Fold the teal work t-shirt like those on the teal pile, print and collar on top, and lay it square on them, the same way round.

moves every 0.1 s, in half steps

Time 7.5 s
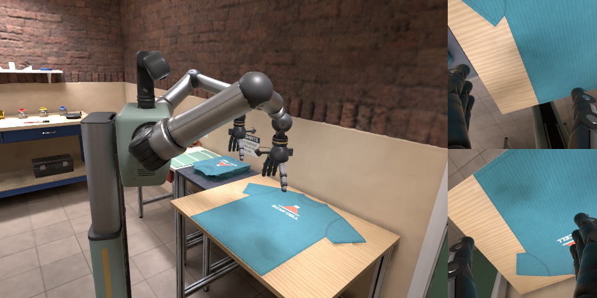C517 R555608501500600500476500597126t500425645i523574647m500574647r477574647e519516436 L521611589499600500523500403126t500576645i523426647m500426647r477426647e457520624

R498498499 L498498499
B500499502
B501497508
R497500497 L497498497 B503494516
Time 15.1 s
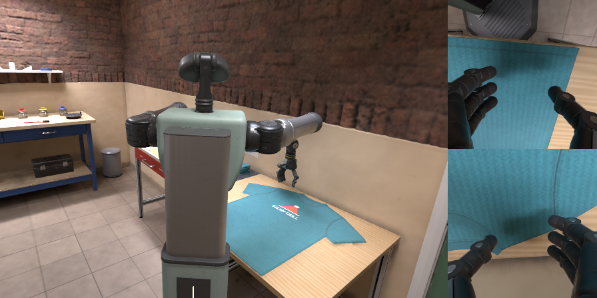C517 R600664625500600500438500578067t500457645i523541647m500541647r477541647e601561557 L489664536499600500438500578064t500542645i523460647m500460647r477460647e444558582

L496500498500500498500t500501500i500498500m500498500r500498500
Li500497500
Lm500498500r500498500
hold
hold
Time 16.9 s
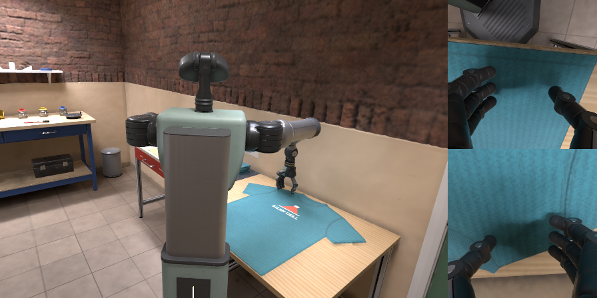C517 R599675624500600500438500578069t500456645i523543647m500543647r477543647e600567557 L489675536500600500437500578070t500544645i523458647m500457647r477457647e446567582

hold
R498498498 L498500498
R498500498 L498502498
R498502498 L498502498
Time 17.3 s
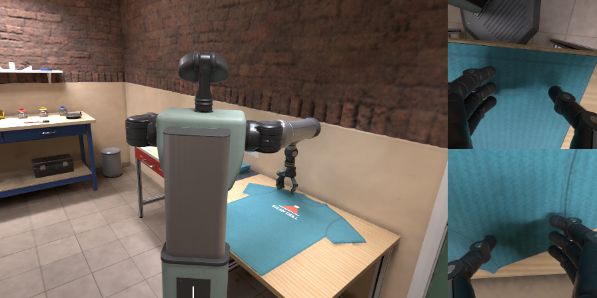C517 R599676624499600500438499578069t500456645i523543647m500543647r477543647e600567557 L489676535500600500437500578070t500544645i523458647m500457647r477457647e446567582

R498504498 L498504500
R498504498 L498504500
R498502498 L498504498
R496502498
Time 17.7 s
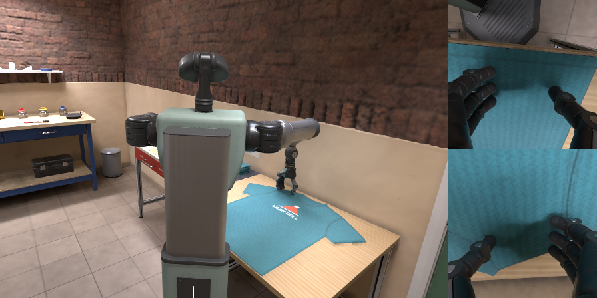C517 R600677624499600500438499578069t500456645i523543647m500543647r477543647e600568557 L489677535500600500437500578070t500544645i523458647m500457647r477457647e446568582

R496504498 L498504498
R498504498 L498504498
R498502498 L498504498
R498502498 L498504498
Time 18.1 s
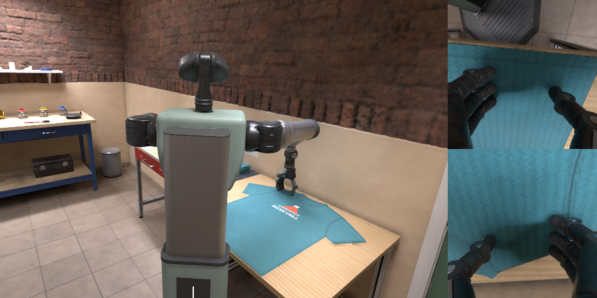C517 R599678624499600500438499578069t500456645i523543647m500543647r477543647e599569558 L489678536500600500437500578070t500544645i523458647m500457647r477457647e446569582

R498504498 L498504498
R498504498 L498502498
R498502498 L498502498
R498502498 L498504498
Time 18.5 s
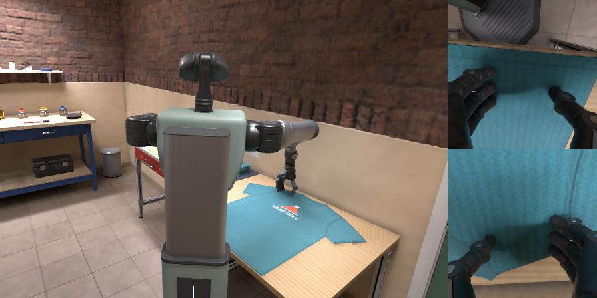C517 R599679624499600500438499578070t500456645i523543647m500543647r477543647e599569558 L489679535500600500437500578070t500544645i523458647m500457647r477457647e446570582

hold
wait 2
R499502496 L498500500
L498502500
L498502498
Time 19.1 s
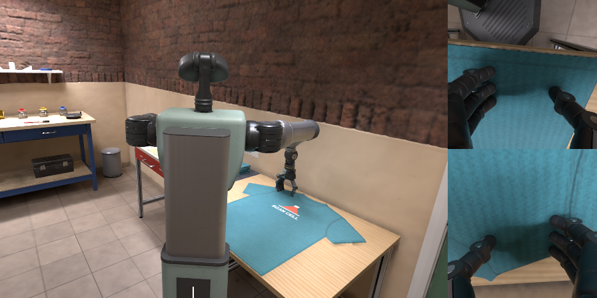C517 R599679624499600501438499578070t500456645i523543647m500543647r477543647e599570558 L489679535500600500437500578070t500544645i523458647m500457647r477457647e446570582

R496504498t500500499 L498504498
hold
Li500499500
L498504500
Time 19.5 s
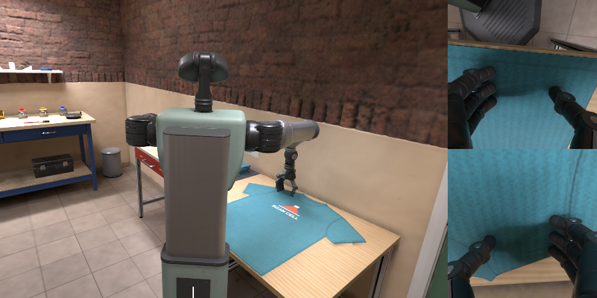C517 R599680624499600501438499578070t500455644i523543646m500543646r477543646e599570558 L489680535500600499437501578070t500545645i523458646m500458646r477458646e446571582

hold
Lr500499500
Lm500499500
Li500498501
Rt500500501r500501500
Rt500502500i500499500m500499500r500499500 Lt500499500i500500501m500501500r500501500
Rt500509500i500496500m500496500r500496500 Lt500491499i500505500m500505500r500505500
Rt500517499i500492500m500492500r500492500 Lt500483498i500509499m500509500r500509500
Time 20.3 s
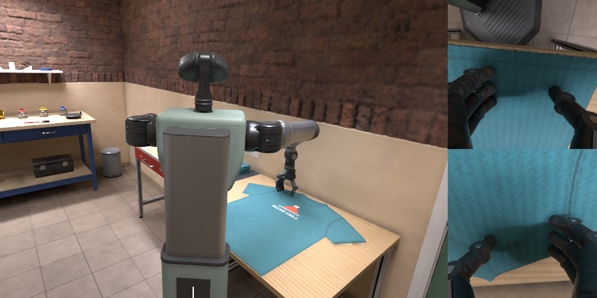C517 R599680624499600501438499578067t500457645i523542646m500542646r477542646e599570558 L490680535500600499437501578068t500543645i523458647m500458646r477458646e445571582

Rt500522497i500489499m500489499r500489499 Lt500477496i500513499m500512499r500512499
Rt500525494i500485498m500485498r500485498 Lt500476494i500515498m500515498r500515498
R501504494t500516496i500487499m500487499r500488499 Lt500485497i500512499m500512499r500512499
Rt500508499i500492500m500493500r500493500 Lt500494499i500507500m500507500
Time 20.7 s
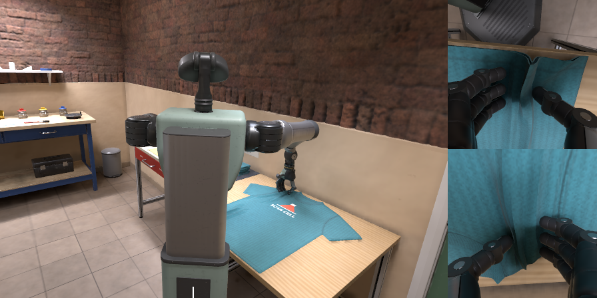C517 R599680624499600501438499578031t500480641i523529645m500528645r477528645e599570558 L490680535500600499437501578030t500520641i523473645m500472645r477472645e445571582

Rt500495502i500500501m500501501r500501501 Lt500506503i500499501m500499501r500499501
Rt500485504i500507502m500507502r500507502 Lt500515504i500492501m500493501r500493501
Rt500483503i500508501m500508501r500509501 Lt500517503i500491501m500491501r500491501
Ri500509501m500509501r500509501 Lt500513502i500490501m500491501r500491501
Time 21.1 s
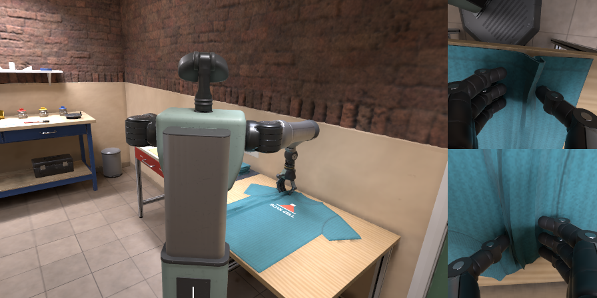C517 R599680623499600501438499578041t500471644i523530646m500530646r477530646e599570558 L489680535500600500437500578041t500529644i523470646m500470646r477470646e446571582

Rt500492501i500508501m500508501r500508501 Li500492501m500492501r500492501
Rt500495501i500507501m500507501r500506501 Li500493501m500493501r500493501
Rt500496501r500505501 Lm500495501
Rt500500501i500501500m500501500r500501500 Lt500500501i500499501m500499501r500499501
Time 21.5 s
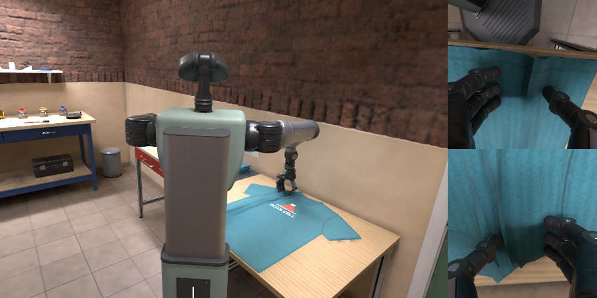C517 R599680623499600501438499578055t500464645i523536646m500536646r477536647e599570558 L489680535500600499437501578055t500536645i523464646m500464646r477464646e445571582

R498504498t500509499i500495500m500495500r500495500 Lt500490499i500505500m500505500r500505500
Rt500519496i500489499m500489499r500489499 Lt500480495i500511498m500511498r500511498
Rt500528491i500485497m500485497r500485497 Lt500471490i500516497m500516497r500516497
Rt500526491i500484497m500484497r500484497 Lt500475491i500516497m500516497r500516497
